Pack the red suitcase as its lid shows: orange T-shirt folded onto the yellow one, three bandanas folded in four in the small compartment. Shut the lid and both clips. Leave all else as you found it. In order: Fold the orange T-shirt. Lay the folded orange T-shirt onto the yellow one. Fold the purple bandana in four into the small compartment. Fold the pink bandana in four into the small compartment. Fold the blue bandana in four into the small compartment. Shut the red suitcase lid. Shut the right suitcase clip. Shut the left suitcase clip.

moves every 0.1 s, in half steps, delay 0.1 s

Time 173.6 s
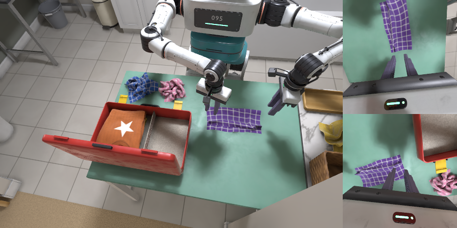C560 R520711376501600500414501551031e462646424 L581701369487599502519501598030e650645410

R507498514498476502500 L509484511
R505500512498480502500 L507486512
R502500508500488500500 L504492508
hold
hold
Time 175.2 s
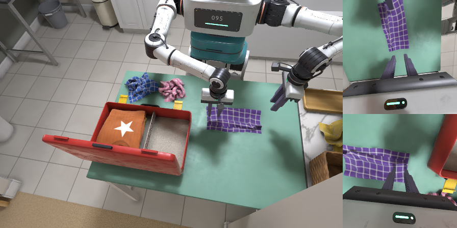C560 R525726379499600500401499514031e464654423 L583698372487599502519500598030e652645412

R500522500500498500500
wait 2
R500500500
hold
R500502500
R500504500
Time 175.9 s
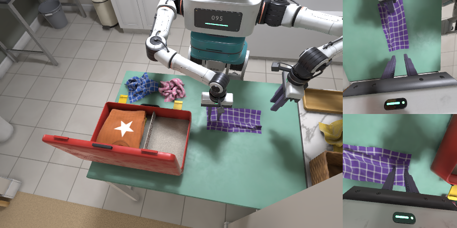C560 R525731379499600501401499512031e465656423 L583698372487599502519500598030e652645412

R500506500
R500506500
R500506500
hold
R500502500
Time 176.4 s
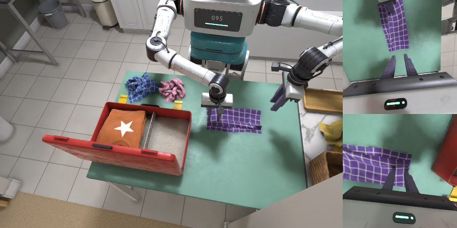C560 R525732379499600501401499512031e465657423 L583698372487599502519500598030e652645412

R500504500
hold
R500504500500500500494
R502506500
R504506500500500500490
R506506500
R506504500500500500496
R506504500
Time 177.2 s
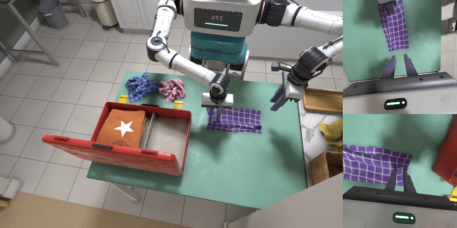C560 R525732379499600500401499512021e465657423 L583698372487599502519500598030e652645412

R504506500500500498495
R506506500
R506506500500500500497
R506506500
R506506500
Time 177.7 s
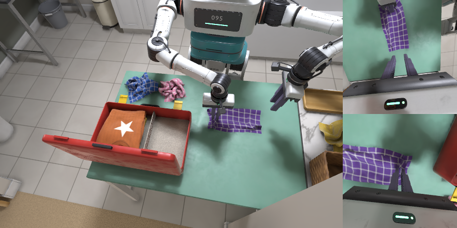C560 R526732379499600500401499512010e466657423 L582698372487599502519500598030e652645412

hold
R502508500500498498495
R502508500500498498495
R502506500502500500500
hold
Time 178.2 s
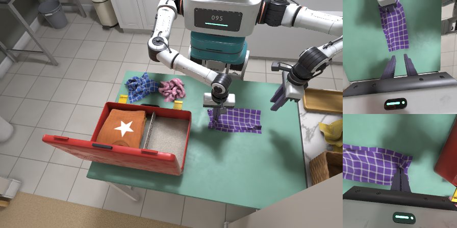C560 R527732379500600500401500512002e467657422 L583698372487599502519501598030e652645412

hold
hold
R500508502
hold
hold
hold
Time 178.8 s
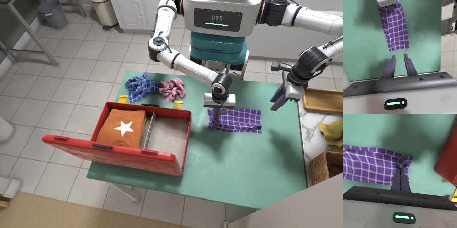C560 R527732379499600500401499512002e467657422 L583698372487599502519500598030e652645412

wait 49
R500504500
R500500500
R502498502
R500496502500500500512
R498498500
R496500500500500500525
